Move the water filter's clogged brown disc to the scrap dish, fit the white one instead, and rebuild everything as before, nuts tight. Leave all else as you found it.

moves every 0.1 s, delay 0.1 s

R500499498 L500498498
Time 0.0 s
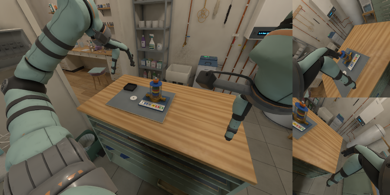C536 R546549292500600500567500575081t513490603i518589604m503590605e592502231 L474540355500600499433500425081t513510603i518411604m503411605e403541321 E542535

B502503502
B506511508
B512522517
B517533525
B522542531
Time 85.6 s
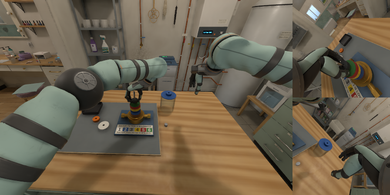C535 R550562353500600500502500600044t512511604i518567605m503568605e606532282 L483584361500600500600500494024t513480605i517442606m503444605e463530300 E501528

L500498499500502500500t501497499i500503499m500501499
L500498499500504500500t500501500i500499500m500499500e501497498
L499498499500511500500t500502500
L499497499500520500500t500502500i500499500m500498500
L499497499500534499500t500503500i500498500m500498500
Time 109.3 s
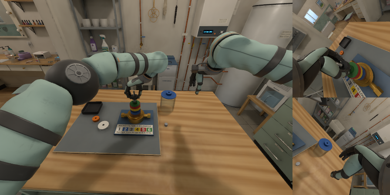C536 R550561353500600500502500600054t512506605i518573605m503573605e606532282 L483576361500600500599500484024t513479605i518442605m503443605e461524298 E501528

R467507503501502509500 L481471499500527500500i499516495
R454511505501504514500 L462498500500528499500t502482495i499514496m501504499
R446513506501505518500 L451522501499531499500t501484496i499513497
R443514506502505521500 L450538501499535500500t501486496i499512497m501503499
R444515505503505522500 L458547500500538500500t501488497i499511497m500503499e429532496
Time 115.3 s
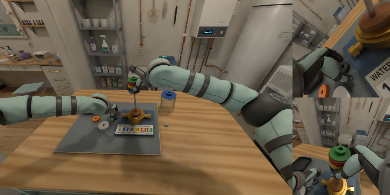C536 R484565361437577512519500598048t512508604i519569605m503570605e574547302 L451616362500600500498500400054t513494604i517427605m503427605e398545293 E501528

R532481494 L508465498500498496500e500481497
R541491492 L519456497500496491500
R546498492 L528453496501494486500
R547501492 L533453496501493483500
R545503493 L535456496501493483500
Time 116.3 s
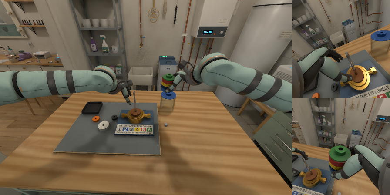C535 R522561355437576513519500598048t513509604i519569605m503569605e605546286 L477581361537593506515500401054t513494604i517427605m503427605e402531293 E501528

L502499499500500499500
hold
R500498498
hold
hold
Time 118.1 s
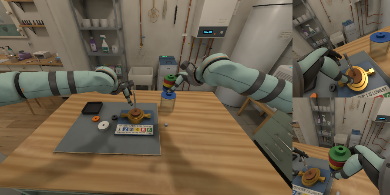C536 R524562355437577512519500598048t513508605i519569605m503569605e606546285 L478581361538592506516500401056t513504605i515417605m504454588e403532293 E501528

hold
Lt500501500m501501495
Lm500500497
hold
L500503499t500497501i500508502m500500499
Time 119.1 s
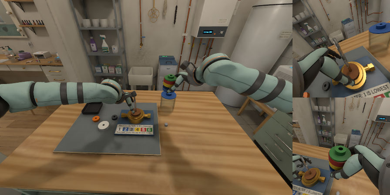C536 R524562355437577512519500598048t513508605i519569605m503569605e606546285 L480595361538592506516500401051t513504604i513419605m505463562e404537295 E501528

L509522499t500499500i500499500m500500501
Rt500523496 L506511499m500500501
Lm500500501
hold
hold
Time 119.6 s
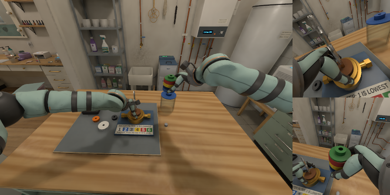C536 R524562355437577512519500598048t512508604i519569605m503569605e606546285 L483604361538592506516500401049t513502605i513419606m505463563e408544298 E501528

Lt500497500i500502500
Lt500491500i500508500
Lt500488500i500511500
Lt500489500i500510500
Lt500501500i500500499
Lt500496500i500504500m500500499
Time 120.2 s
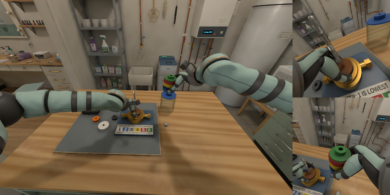C535 R524562355437577512519500598048t512508604i519569605m503569605e606546285 L483604361538592506516500401034t513492605i513428606m505463562e408544298 E501528

Lt501488499i501512499m500500497
Lt501479497i501519498
Rt503523497 L499495499m500500497
L499483499t501479497i501520497m500500497
L499469499
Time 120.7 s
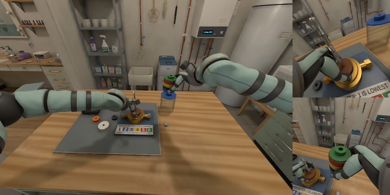C536 R524562355437577512519500598048t513508605i519568605m503569605e606546285 L483602361538592506516500401032t513491604i513429605m505463559e407543298 E501528

L499457499i502520497m500500497
L499449499
L499446499
L499446499m500500498
L499449499e504474493
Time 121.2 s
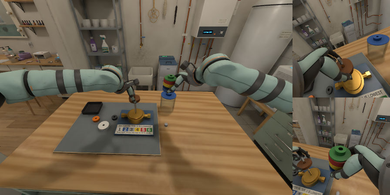C535 R524562355437577512519500598048t513508605i519569605m503569605e606546285 L483577361538592506516500401032t513491605i513430605m505463556e406531295 E501528

L493457500e501480493
L476476505500498500500m500499498
L460496511500497500500
L449512514500496500500
L444523515500496500500
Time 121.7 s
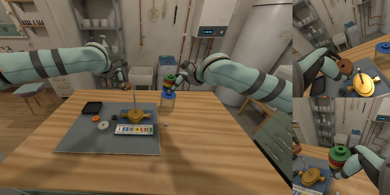C536 R523562355437576512519500598048t513508605i519569605m503569605e606546285 L470565365538592507519500402032t513491605i513430605m505462553e402524290 E501528

L444528515500495500500
L447530514500494500500
L448532513500495500500
L449533513500495500500e488517494
L449534513501494501500e492516497
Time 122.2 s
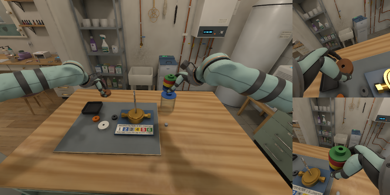C536 R524562355437577512519500598048t513508605i519569605m503569605e607546285 L440582373538592510528499404032t513491605i513430605m505462553e390535284 E501528

L451535513501495501500
L454536512500496500500
L460534511500496500500
L473527507501497500500
L485517503501498500500
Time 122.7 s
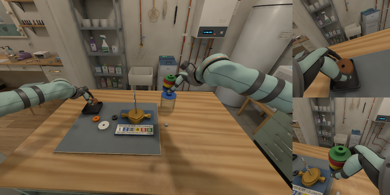C536 R524562355437577512519500598048t513508605i519569605m503569605e607546285 L415602381537592513536499407032t513491605i513430605m505462553e386545283 E501528

R501498498 L494508501
Rt501523496 L499503499
hold
L500498499
L500498499
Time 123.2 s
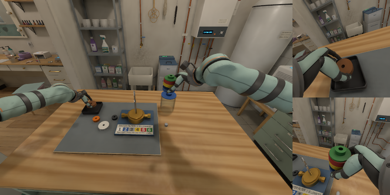C535 R524562355437577512519500598048t513508605i519569605m503569605e607546285 L412606382537592514537500407032t513491605i513430605m505462553e386549283 E501528

hold
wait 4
L502497498
hold
hold
L501499499
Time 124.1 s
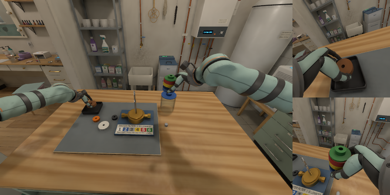C535 R524562355437577512519500598048t513508605i519569605m503569605e607546285 L412606382536592514537500407032t513491605i513430605m505462553e386548283 E501528

L503506498
L504514498
L503517498
L501516498
L501509498
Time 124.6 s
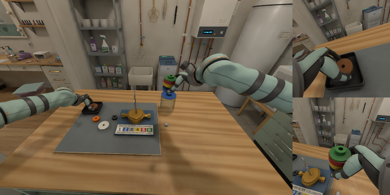C536 R524562355437577512519500598048t513508605i519569605m503569605e607547285 L413613381536592514537500407032t513491605i513430605m505462553e387551284 E501528

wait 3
Lt501484498i501515499
Lt500495500i500505500
Lt500501500i500499500
Li500499500
Lt500502500i500499500
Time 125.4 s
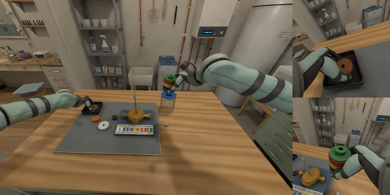C535 R524562355437577512519500598048t513508605i519569605m503569605e607547285 L413614381536592514537500407035t513492605i513428605m505462553e387553284 E501528

Lt500502500i500498500
Lt500506500i500495500m500500501
Lt500507500i500494500m500501505
Lt500505500i500496500m500502506
Lm500501506
L500496499m500500505
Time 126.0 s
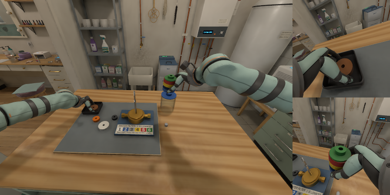C535 R524562355437577512519500598048t513508605i519569605m503569605e607547285 L413614381536592514537500407044t513499605i513422605m505464558e387553284 E501528

L500483499
L502470496m500500502
L512467483500502500500m500500501e492479490
L522471469500505500500e488477485
L531480456500508500500
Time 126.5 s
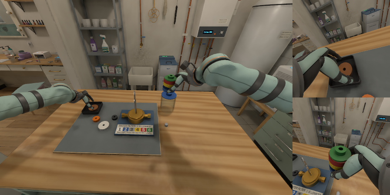C536 R524562355437577512519500598048t513508605i519569605m503569605e607546285 L416603377537592514535500406045t513500605i513422605m505464562e385546281 E501528

L538491448499510500500
L539499446499511500500
L536505450499510500500
L527509463499507499500
L517511477499504499500
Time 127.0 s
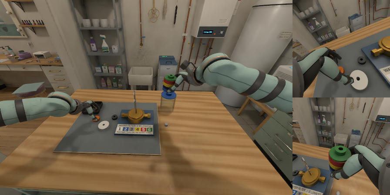C536 R524562355437577512519500598048t513508605i519569605m503569605e607546285 L435601351538592508519501402045t513500605i513422605m505464562e377540271 E501528

L509508488
L504504494500502500500
hold
hold
hold
L504509497t500503500i500497500
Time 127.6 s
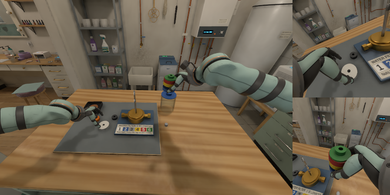C536 R524562355437577512519500598048t513508605i519569605m503569605e607546285 L438605347538592506515500401045t513500605i513422605m505464562e376542269 E501528

L506519496
L504521497
L502518499
L501511499
hold
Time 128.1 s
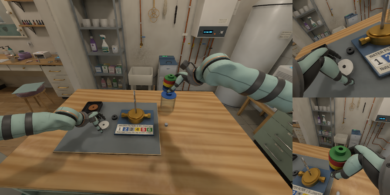C536 R524562355437577512519500598048t513508605i519569605m503569605e607546285 L440614346538592506515500401049t513503605i513419605m505464562e377547272 E501528

hold
hold
L500498501t500495500i500506500
L500499503t500489500i500511500
L501499502t500489500i500512500
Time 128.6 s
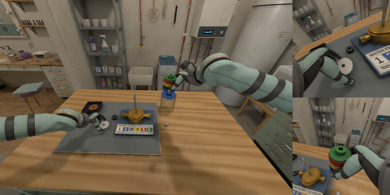C536 R524562355437577512519500598048t513508605i519569605m503569605e607546285 L440615347538592506515500401045t513500605i513422605m505464562e377548272 E501528

Lt500490500i500510500
Lt500501500i500501500
Lt501496500i501506500
Lt501487499i501513499m500500498
Lt501480498i502519497m500500497
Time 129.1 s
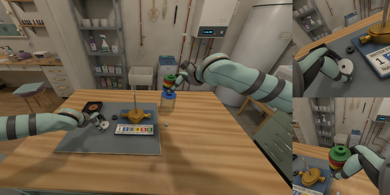C536 R524562355437577512519500598048t513508605i519569605m503569605e607546285 L440615347538592506515500401034t513494605i513430605m505464562e377548272 E501528

hold
Lt501480497i502520496m500500497
hold
L500496499m500500497
L500485499i501519497
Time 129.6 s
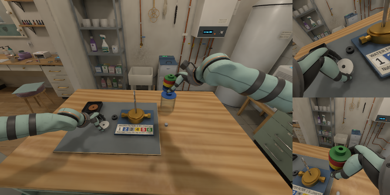C536 R524562355437577512519500598048t513508605i519569605m503569605e607546285 L440615347538592506515500401033t513493605i513432605m505464558e377548272 E501528

L502471499e501484499
Rt500523496i498486498m500492499e499497500 L507458501m500500498e502477501
L514448503
L521444505
L528446507m500499498
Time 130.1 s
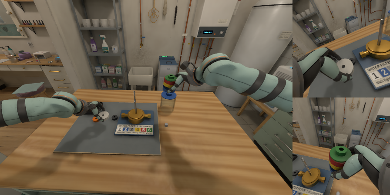C535 R524562356437577512519500598048t512508604i517569605m503569605e607546285 L444595349538592506515500401033t513492604i512431605m505464555e378539272 E501528

L533448510
L537451511
L541455511
L544459512e536481526
L546468513
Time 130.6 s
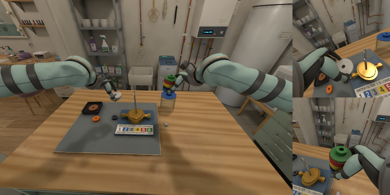C536 R524562355437577512519500598048t512508604i517569605m503569605e607546285 L464569355538592506515500401033t513492604i512431605m505463553e390529282 E501528

L545478512
L534492509
L521503505
L510505502
L503502500
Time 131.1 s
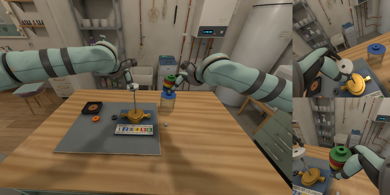C536 R523562355437577512519500598048t512508604i517569605m503569605e606546285 L482563361538592506515500401033t513492604i512431605m505463553e406524292 E501528

hold
hold
L500498499
hold
hold
hold
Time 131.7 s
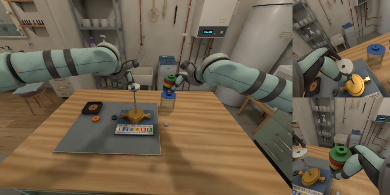C536 R524562355437577512519500598048t512508604i517569605m503569605e606546285 L483563361538592506515500401033t513492604i512431605m505463553e407524293 E501528

hold
Lt500480498
L498499498
hold
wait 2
L500502499
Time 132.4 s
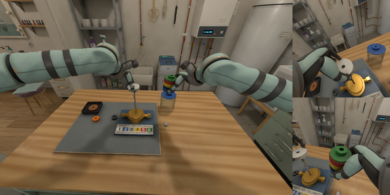C536 R524562355437577512519500598048t512508604i517569605m503569605e607546285 L483564361539592506515500401033t512493605i512432605m505463553e407525293 E501528

L500505499
hold
hold
hold
Rt503523497i500486498m501491499 L500501498
L500503498
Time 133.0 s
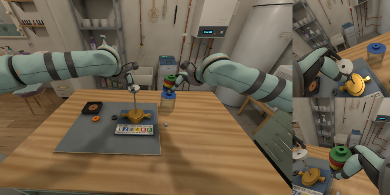C536 R524562355437577512519500598048t512508604i517569605m503569605e607546285 L483565361538592506515500401033t512493605i512432605m505463553e407525293 E501528

L500503499
L499504499
L499508499
L500511499
L500513498
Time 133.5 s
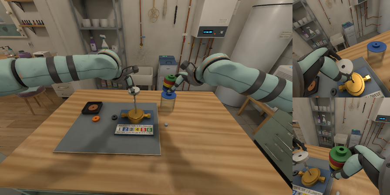C536 R524562355437577512519500598048t513508605i518569605m503569606e607546285 L483569361538592506515500401033t512493605i512432605m505463553e407527294 E501528

L499515498
L500513498
L500511499
L499510499
L500509498
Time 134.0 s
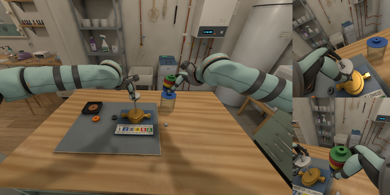C536 R524562355437577512519500598048t513508605i518569605m503569606e607546285 L483577361539592506515500401033t512493605i512432605m505463553e406531295 E501528

L500508498
L500509499
L500509499
L500510498
L499518498
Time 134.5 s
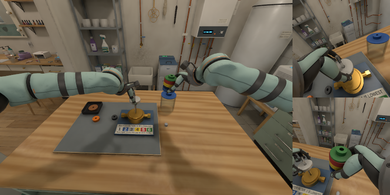C536 R524562355437577512519500598048t513508605i518569605m503569606e607546285 L483583361538592506515500401033t512492605i512431605m505463553e406534296 E501528

L499526498e502514504
L500531498e504516505
L500534498e504519505
L500528498
L500518499
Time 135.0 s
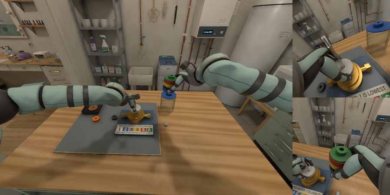C536 R524562355437577512519500598048t513508605i518569605m503569606e607546285 L483598361538592506515500401033t512492605i512431605m505463553e407542297 E501528

L500508498
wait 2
L500499499
Lt502485498i502516498
Rt501523496 Lt501495500i501505500
Lt500501500i500499500
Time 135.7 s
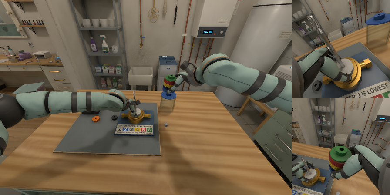C535 R524562355437577512519500598048t513508605i518569605m503569606e607546285 L483604361538592506515500401034t512493605i513430605m505463553e407545298 E501528

Li500499500
Lt500502500i500498500
Lt500502500i500498500
Lt500505500i500494500m500500501
Lt500506500i500493500m500501505
Lt500504500i500495500m500500505
Lm500500505
R500497498 L498497498m500500505
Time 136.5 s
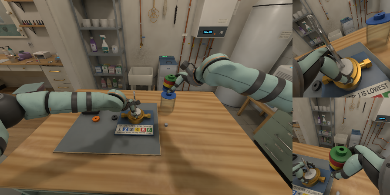C536 R524562355437577512519500598048t513508605i518569605m503569606e607546285 L483604361538592506515500401045t512500605i512422605m505463557e407545298 E501528

R499489499 L494487498
R496482499 L489475498m500500503
R483482500500500499500 L481470497499501502500
R469487503 L473473497499503506500
R460494505500500499500 L460489501499505513500
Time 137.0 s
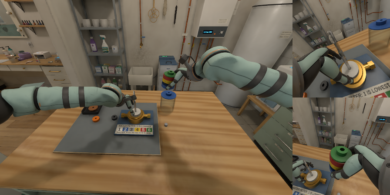C535 R520557356437577512519501598048t513508605i518569605m503569606e603543287 L478595361537593505515500401045t512500605i512422605m505463562e403540295 E501528

R456501505500500499500 L450507503498507518500
R455505506500500499500 L451519504498508519500
R456507505500500498500 L458524503499508518500
R460510504 L471523501500506514500
R464512503 L484518500501504509500
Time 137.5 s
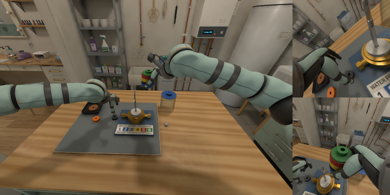C536 R497558359439579511519501598048t513508605i518569605m503569606e584541298 L454600362508600500501500400045t512500605i512422605m505463562e396538290 E501528

R474511502501501500500 L494510499e503503503
R484509501 L500502498500500502500
R492505500
R498501499500500500500 L502498499
R500499498
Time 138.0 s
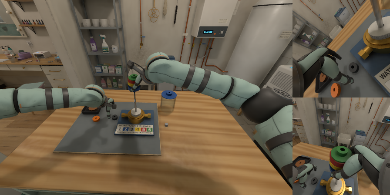C536 R484564361440579512520500598048t513508605i518569605m503569606e573544302 L449606362500600500498500400045t512500605i512422605m505463562e396539290 E501528

hold
hold
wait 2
R502498499 L502498499
R503498499
L502498499
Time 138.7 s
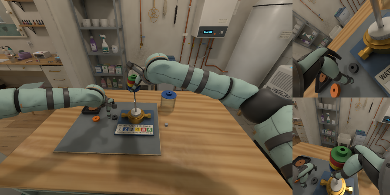C536 R484564361440579512520500598048t513508605i518569605m503569606e572544302 L449606362500600500498500400045t512500605i512422605m505463562e396539290 E501528

R501498498
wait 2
Lm500500501
Lt501503500i502497500m499500510
Lt501506500i503493500m499492527
Lt500509499i504491499m498468539
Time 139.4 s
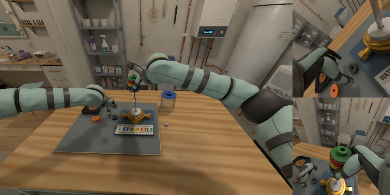C536 R484564361440579512520500598048t513508605i518569605m503569606e573544302 L449606363500600500498500400046t512501605i513421605m505464565e396539290 E501528

Lt500507499i504493499m499450531
Lm499461515
Lt500502499m500476501
Lm500489499
hold
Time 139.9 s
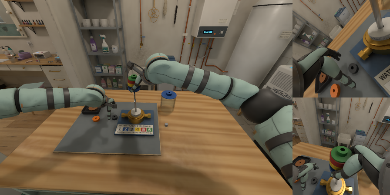C536 R484564361440579512520500598048t513508605i518569605m503569606e573544302 L449606363500600500498500400081t513510603i518411604m503416606e396539290 E501528

hold
R500500499500500497500 Lt500492501i500503501m500505500
R500502499500500495500 Lt500486501i500509501m500511500
R500502499501500496500 Lt500484501i500512501m500513500
R501502499 Lt500486500i500512500m500512500
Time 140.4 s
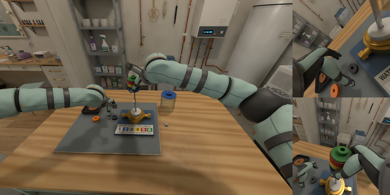C536 R484565361443582512520500598048t513508605i518569605m503569606e571543302 L449606363500600500498500400075t513503604i518415605m503416605e396539290 E501528

R501502498500500500500 Lt500493500i500511500m500512500
R501501498 Lt500495500i500510500m500505500
R501501499 Lt500497500i500504500m500505500
R501503499 Li500499500m500501500
R501505498 Lt500493500i500502500m500502500
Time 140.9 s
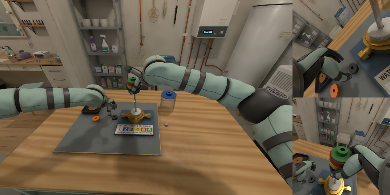C536 R484567361444582512520499598048t513508605i518569605m503569606e571544302 L449606363500600500498500400047t513490604i518432606m503430605e396539290 E501528

R501507498 Lt500499500i500502500m500502500
R501508499 Lt500495500i500505500
R501508499 Lt500503500i500501500
R501506498
R501504498 Lt500503500
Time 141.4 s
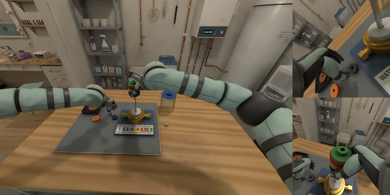C536 R484572361444582512520499598048t513508605i518569605m503569606e571547302 L449606363500600500498500400040t513485604i518434606m504433605e396539290 E501528

R501503498
R501502498
hold
Rm500491497
hold
